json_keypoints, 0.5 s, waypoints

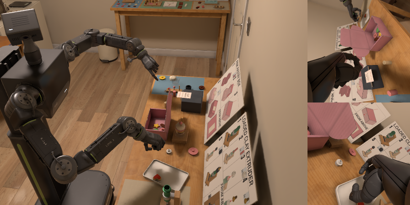R 584 -128 85, 11 -5 -99, 96 25 10, 15, tips 14 20 91, 14 59 92, 5 37 62, -8 34 55, -18 32 50. L 526 348 185, 57 18 -80, -39 92 -7, 0, tips 28 -66 79, 25 -92 102, 4 -34 54, -8 -31 50, -18 -32 45. Base. Camera 737 -993 1029, -14 78 -61, 99 14 -4
{"right": {"points": [570.3, -121.3, 203.8, 566.9, -132.1, 83.1, 601.0, -123.4, 86.5], "thumb": [13.8, 19.9, 90.8], "index": [14.2, 59.0, 91.7], "middle": [5.3, 36.6, 62.3], "ring": [-8.1, 33.7, 55.4], "little": [-17.7, 32.5, 50.1]}, "left": {"points": [458.3, 326.8, 281.5, 522.5, 357.1, 184.3, 530.3, 338.7, 185.7], "thumb": [27.5, -65.8, 79.3], "index": [24.7, -92.3, 102.0], "middle": [4.4, -33.9, 53.8], "ring": [-8.0, -31.2, 49.7], "little": [-18.2, -31.5, 45.4]}, "base": [0.0, 0.0, 0.000]}

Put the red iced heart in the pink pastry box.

{"right": {"points": [601.0, -231.8, 167.3, 587.1, -215.5, 47.9, 621.7, -224.3, 48.0], "thumb": [13.9, 20.0, 90.8], "index": [13.9, 59.3, 91.6], "middle": [5.4, 36.6, 62.4], "ring": [-8.1, 33.8, 55.2], "little": [-17.4, 32.6, 49.6]}, "left": {"middle": [4.4, -34.1, 54.1], "ring": [-8.2, -31.5, 50.2], "little": [-18.0, -31.6, 45.4]}, "base": [0.0, 0.1, 0.000]}
